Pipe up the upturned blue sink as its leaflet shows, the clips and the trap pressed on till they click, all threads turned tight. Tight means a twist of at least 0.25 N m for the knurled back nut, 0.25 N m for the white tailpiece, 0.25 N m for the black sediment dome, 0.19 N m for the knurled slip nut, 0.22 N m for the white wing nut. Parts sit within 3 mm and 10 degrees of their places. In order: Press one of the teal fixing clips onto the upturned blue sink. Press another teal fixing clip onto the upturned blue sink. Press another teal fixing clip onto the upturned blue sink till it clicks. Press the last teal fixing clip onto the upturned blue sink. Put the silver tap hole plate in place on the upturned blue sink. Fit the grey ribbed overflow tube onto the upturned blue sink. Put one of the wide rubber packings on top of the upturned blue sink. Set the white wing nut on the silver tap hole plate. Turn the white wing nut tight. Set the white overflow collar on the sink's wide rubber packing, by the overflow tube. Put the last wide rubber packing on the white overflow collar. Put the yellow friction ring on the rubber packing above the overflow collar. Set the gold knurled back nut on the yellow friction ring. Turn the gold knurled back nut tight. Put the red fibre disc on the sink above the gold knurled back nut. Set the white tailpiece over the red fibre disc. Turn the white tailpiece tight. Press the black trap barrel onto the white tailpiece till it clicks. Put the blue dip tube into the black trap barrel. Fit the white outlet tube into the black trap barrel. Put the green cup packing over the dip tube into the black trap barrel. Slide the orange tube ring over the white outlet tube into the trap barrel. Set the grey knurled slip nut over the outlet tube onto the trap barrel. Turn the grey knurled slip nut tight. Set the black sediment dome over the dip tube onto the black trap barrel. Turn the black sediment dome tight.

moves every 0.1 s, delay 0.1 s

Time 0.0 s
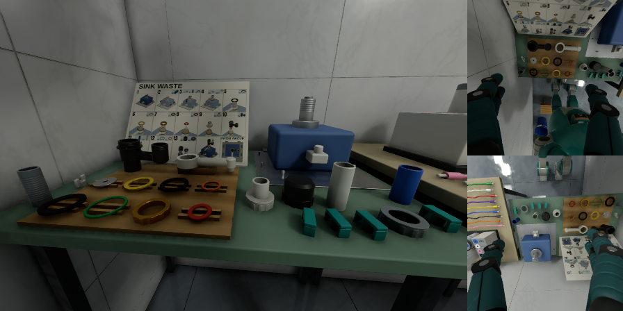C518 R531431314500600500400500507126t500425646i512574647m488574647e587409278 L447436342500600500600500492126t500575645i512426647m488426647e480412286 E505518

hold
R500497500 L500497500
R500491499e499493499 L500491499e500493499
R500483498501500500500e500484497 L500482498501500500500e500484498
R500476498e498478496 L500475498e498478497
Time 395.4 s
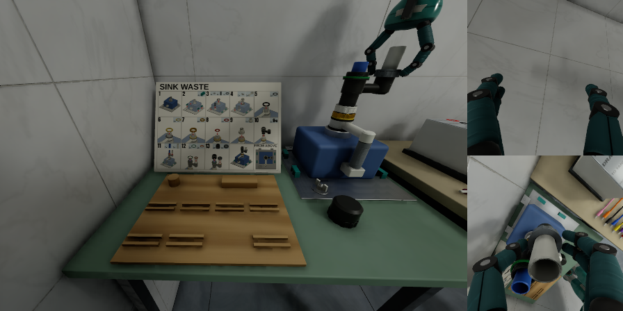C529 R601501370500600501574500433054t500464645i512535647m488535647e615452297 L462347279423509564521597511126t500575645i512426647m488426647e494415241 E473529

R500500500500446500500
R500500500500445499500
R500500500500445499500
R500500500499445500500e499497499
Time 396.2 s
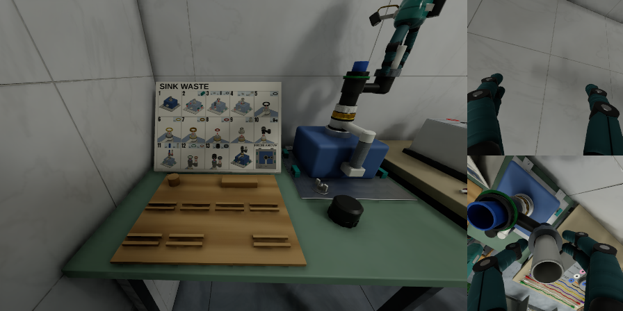C529 R602501370500600501562499578054t500464645i512535647m488535647e616451296 L462347279423509564521597511126t500575645i512426647m488426647e494415241 E473529

R499500500499445500500
R500501500499445500500
R500501500500445500500
R500500500500446499500
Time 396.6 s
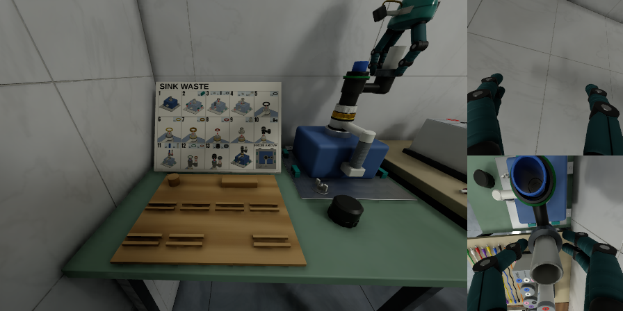C529 R601501370500600501484499599054t500464645i512535647m488535647e616452296 L462347279423509564521597511126t500575645i512426647m488426647e494415241 E473529

R500499500499446499500
R500500500499445499500
R500500500500449500500t500504500i500496500m500496500
R501500500500468500500t500505500i500495500m500495500
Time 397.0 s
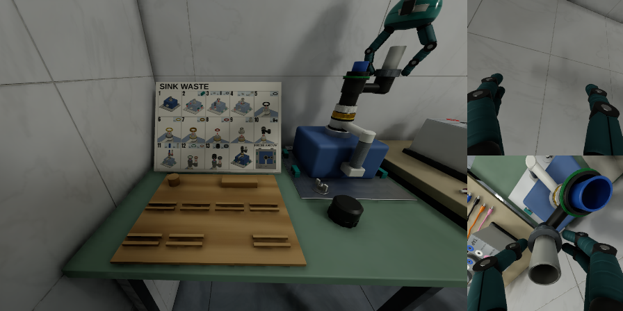C529 R601501370500600501418500558053t500465645i512534647m488534647e616452297 L462347279423509564521597511126t500575645i512426647m488426647e494415241 E473529

R500500500500488500500t500505500i500495500m500495500
Rt500499500i500495500m500495500
Rt500504499i500497499m500497499
R500500500t500513497i500492498m500492498
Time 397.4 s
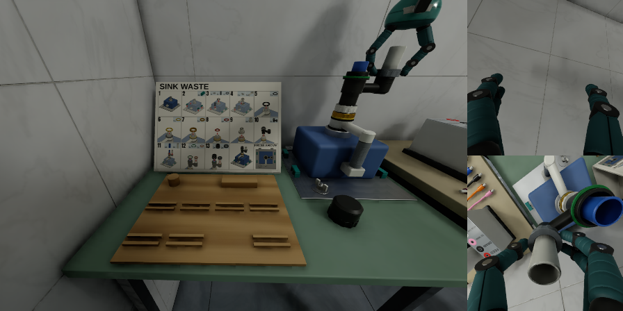C529 R601501370500600501413500549047t500466645i512530647m488530647e616453297 L462347279423509564521597511126t500575645i512426647m488426647e493415241 E473529

Rt500521495i500487497m500487497
Rt500521495i500486497m500486497
R500500500500504500500t500521494i500485496m500485496
R500500500500522500500
R500500500500541500500
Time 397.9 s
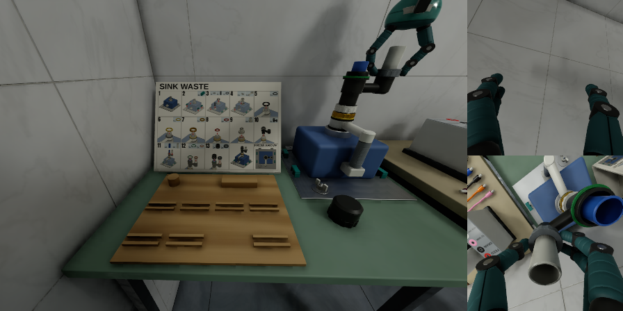C529 R602501370500600501416500554044t500469645i512530646m488530646e616453297 L462347279423509564521597511126t500575645i512426647m488426647e493415241 E473529

R500500500500550500500e499496499
R500500500501552501500
R500500500501553501500
R500500500500552500500
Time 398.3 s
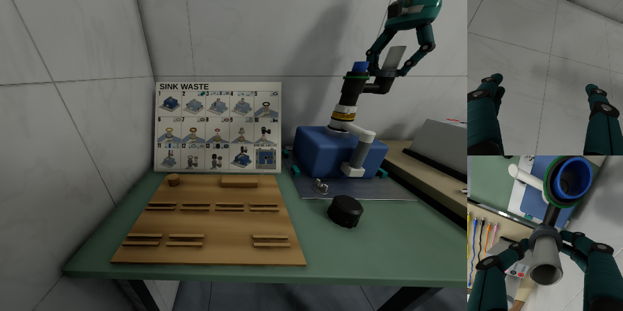C529 R602502370500600501474499597044t500469645i512530646m488530646e616452296 L462347279423509564521597511126t500575645i512426647m488426647e494415241 E473529

R500500501500552500500
R500500501501552500500
R500500501502553500500
R500500501501553500500
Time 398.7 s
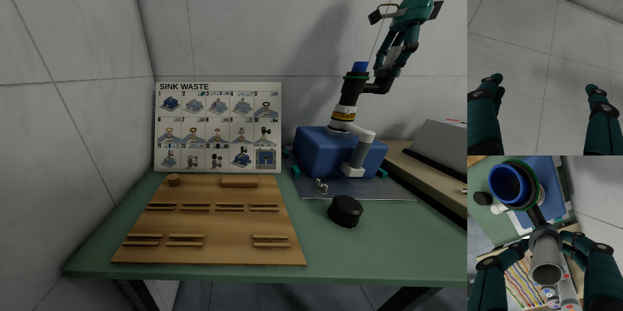C529 R601502370500600500550500587044t500469645i512530646m488530646e615452297 L462347279423509564521597511126t500575645i512426647m488426647e494415241 E473529

R501500501501552500500
R501500501501550500500
R501500500501536500500
R501500500501522499500
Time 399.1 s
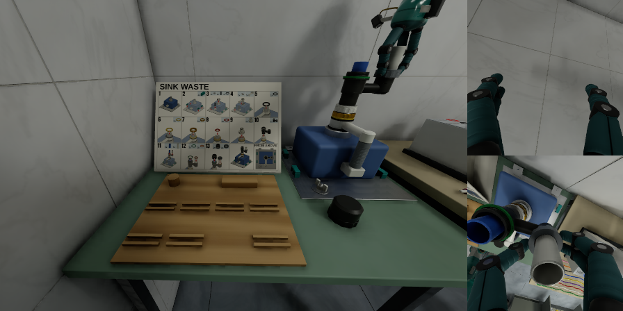C529 R601502370499600500595501530044t500469645i512530646m488530646e615452297 L462347279423509564521597511126t500575645i512426647m488426647e494415241 E473529

R501500500501516499500
R501500501501514499500
R500500500500495500500
hold
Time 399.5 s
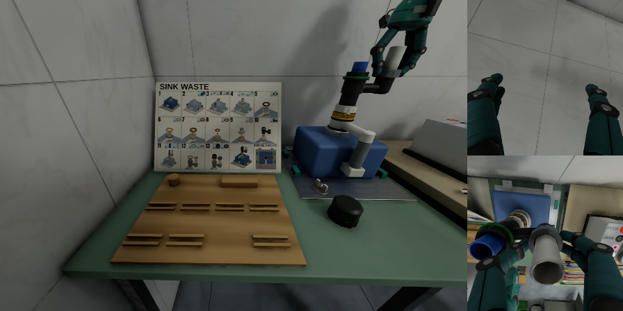C529 R601502370500600501599500511044t500469645i512530646m488530646e616452296 L462347279423509564521597511126t500575645i512426647m488426647e494415241 E473529

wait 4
Rt500515496i500488497m500488497
Rt500505499i500496499m500496499
Rt500499500i500501500m500501500
Rt500498500i500502500m500502500
Rt500497500i500503500m500503500
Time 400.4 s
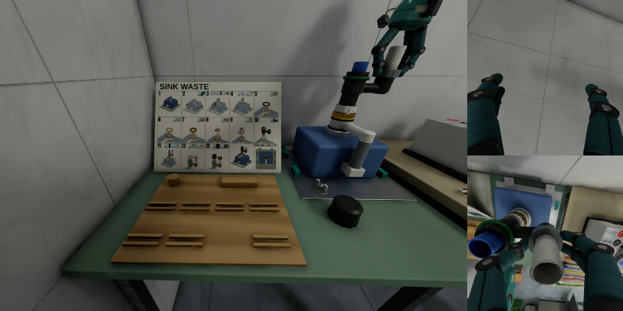C529 R601502370499600501598501519048t500467645i512532646m488532646e616452296 L462347279423509564521597511126t500575645i512426647m488426647e494415241 E473529

Rt500496500i500504500m500504500
Rt500494500i500506500m500506500
Rt500496500
Ri500503500
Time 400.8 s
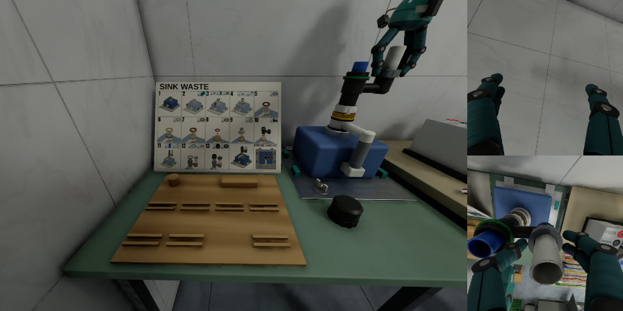C529 R601502370499600501598500519059t500461645i512537646m488537646e616452296 L462347279423509564521597511126t500575645i512426647m488426647e494415241 E473529

hold
R500499500
R500494500
R500487500
R500477499
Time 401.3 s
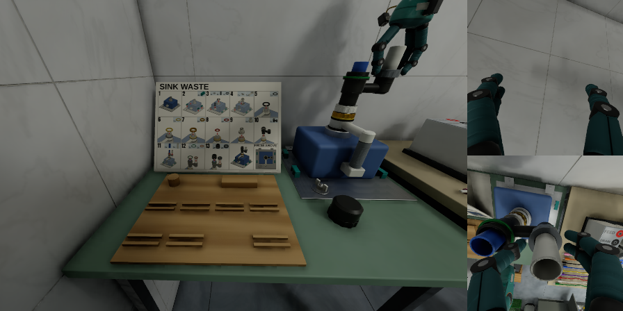C529 R601499370499600501598500519060t500461645i512538646m488538646e615452297 L462347279423509564521597511126t500575645i512426647m488426647e494415241 E473529

R501471496500498500500t500496500i500504500m500504500
R502475488500492500500t500495500i500505500m500506500
R505484479500486500500m500505500
R504500470500478500500
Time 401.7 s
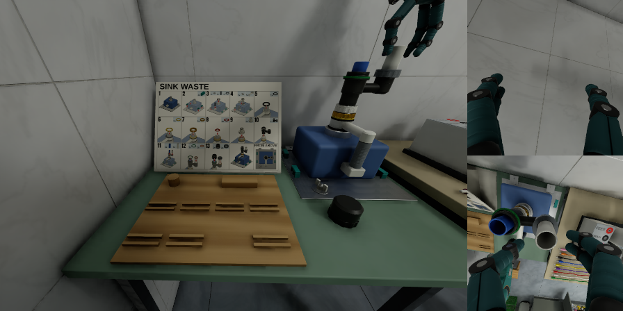C529 R602489365500600501595500530069t500457645i512542646m488543646e617447293 L462347279423509564521597511126t500575645i512426647m488426647e494415241 E473529

R500514463499472499500
R491524462499470499500
R482529464499469501500
R474531467499468501500
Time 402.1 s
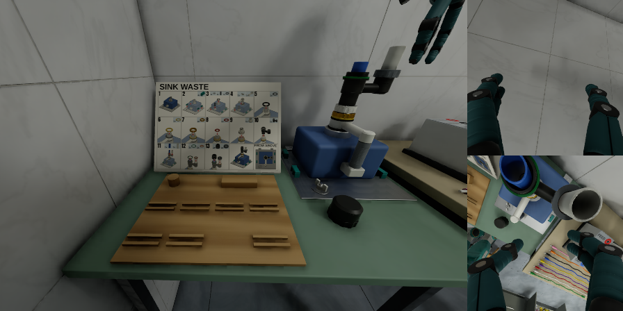C529 R599498349500600500573499568070t500456645i512543646m488543646e622435278 L462347279423509564521597511126t500575645i512426647m488426647e493415241 E473529

R469532470499468500500
R468533470499468500500
R468533470499468501500
R467531471500468501500
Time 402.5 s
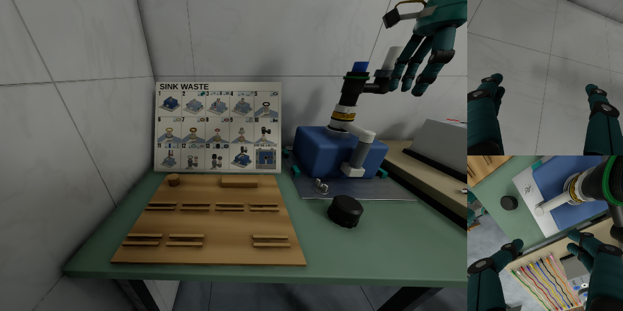C529 R585512336500600500532500595070t500456645i512543646m488543646e622432274 L462347279423509564521597511126t500575645i512426647m488426647e494415241 E473529

R467532470500468500500
R467532470499468500500
R467533471499468500500
R469534473499470500500
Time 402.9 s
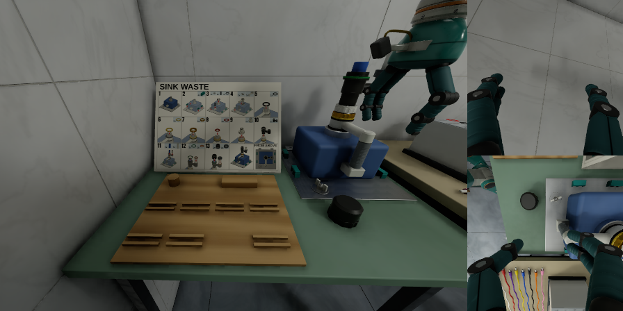C529 R571526322501600500484500599070t500456645i512543646m488543646e622436278 L462347279423509564521597511126t500575645i512426647m488426647e494415241 E473529

R473535476500473500500
R480537481500480501500
R486539487500486501500
R493539493500493500500
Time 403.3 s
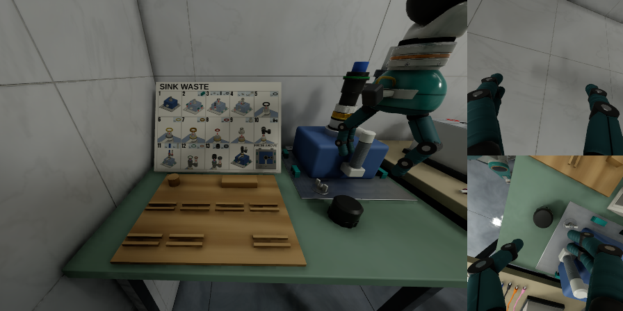C529 R561542314500600500453500588070t500456645i512543646m488543646e621447287 L462347279423509564521597511126t500575645i512426647m488426647e494415241 E473529

R497536498
R500526500500500500500
R501516500
R500507500
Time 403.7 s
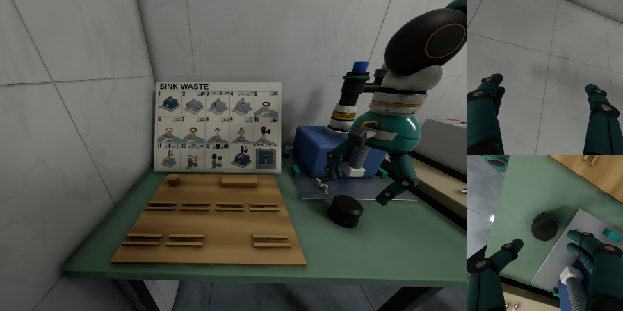C529 R561554313500600500451500587070t500456645i512543646m488543646e620456292 L462347279423509564521597511126t500575645i512426647m488426647e494415241 E473529

R500502500
hold
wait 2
R499503499
R499508498
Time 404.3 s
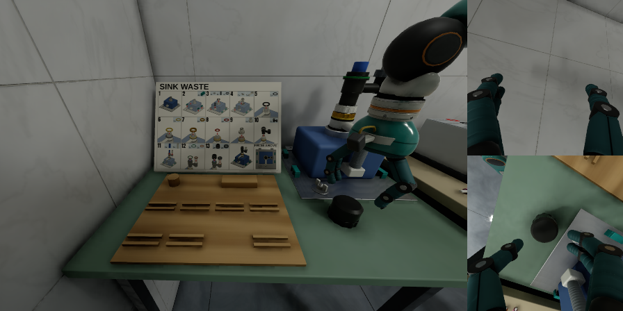C529 R560555313500600500452500588070t500456645i512543646m488543646e620457292 L462347279423509564521597511126t500575645i512426647m488426647e494415241 E473529

R498514498e497509506
R498519498e496512508
R498520499
R500518499
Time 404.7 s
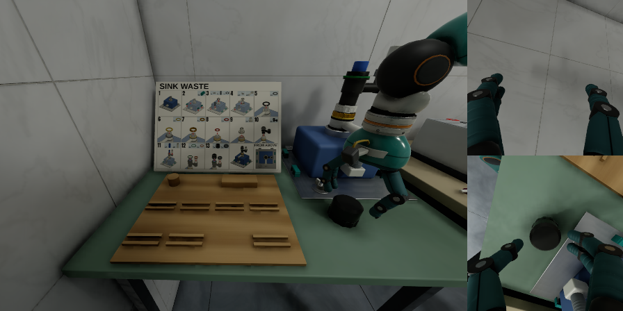C529 R560563312500600500452500587070t500456645i512543646m488543646e619461295 L462347279423509564521597511126t500575645i512426647m488426647e493415241 E473529

R500512499
R500506500
hold
hold
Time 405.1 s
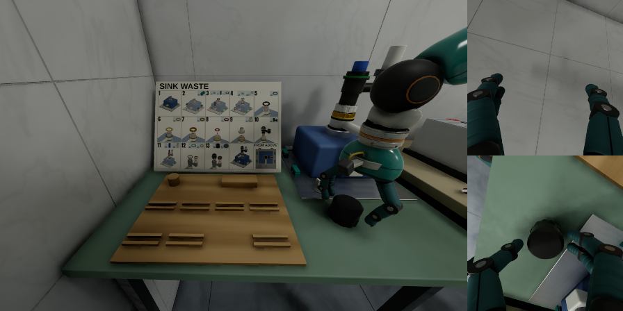C529 R560566312500600500452500588070t500456645i512543646m488543646e619464296 L462347279423509564521597511126t500575645i512426647m488426647e493415241 E473529

Rt500505500i500496500m500496500
Ri500495500m500495500
Rt500505500i500495500m500495500
Rt500505500i500495500m500495500
Rt500505500i500495500m500495500
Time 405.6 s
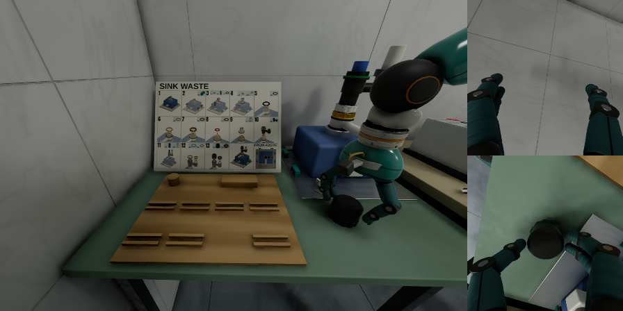C529 R560566312500600500452500588059t500462645i512538646m488538646e619464296 L462347279423509564521597511126t500575645i512426647m488426647e493415241 E473529

Rt500505500i500495500m500495500
Rt500505500i500495500m500495500
Rt500501500i500495500m500495500
Rt500499500i500501500m500495500
Rt500505499i500497499m500497499
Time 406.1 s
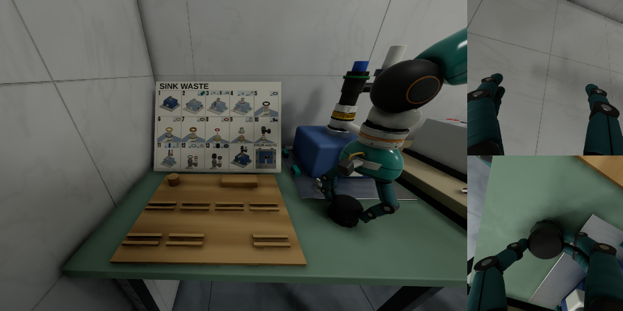C529 R560566312500600500452500588051t500464645i512534647m488532647e619464296 L462347279423509564521597511126t500575645i512426647m488426647e493415241 E473529

Rt500511498i500494499m500495499
Rt500516497i500490498m500492498
Rt500514497m500491498
Rt500514497i500489498m500490498
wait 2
R500496500
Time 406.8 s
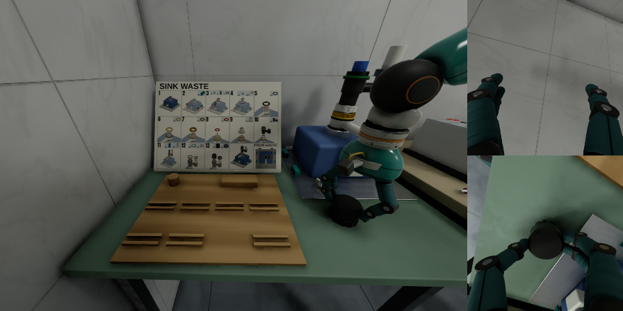C529 R560566312500600500452500588048t500467645i512533646m488532646e619464296 L462347279423509564521597511126t500575645i512426647m488426647e493415241 E473529

R500490500
R500480500
R500470500
R500460501500499500500
